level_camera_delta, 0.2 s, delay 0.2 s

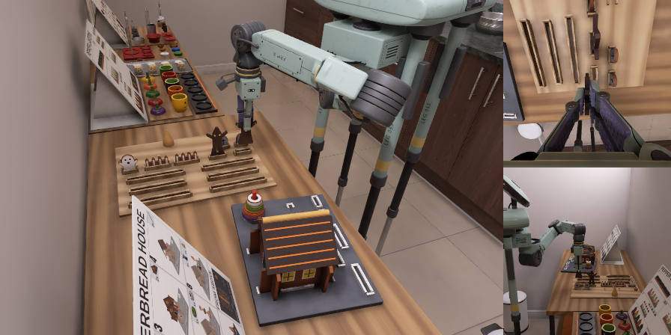R 1 492 895, 0 100 0, -25 0 97, 7. Base. Camera 618, 2 59 81, 100 -3 0

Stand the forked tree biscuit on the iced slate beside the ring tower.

R521501458500534499501 B500500500
